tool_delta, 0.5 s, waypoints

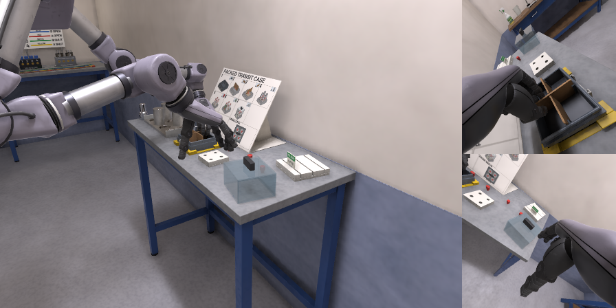R -71 305 739, 0 100 0, 83 0 55, 96, tips 15 -12 123, 26 105 124, 5 106 125, -16 106 122, -40 102 103. L -125 447 1269, 0 100 -1, -51 1 86, 14, tips 15 -32 124, 22 -61 125, 5 -61 125, -11 -40 62, -27 -38 57. Base. Camera 501, -1 40 92, 100 1 0

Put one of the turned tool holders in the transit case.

L510543455500500484521t500512500i501487500m500487500r500499503l500500503 B500500500
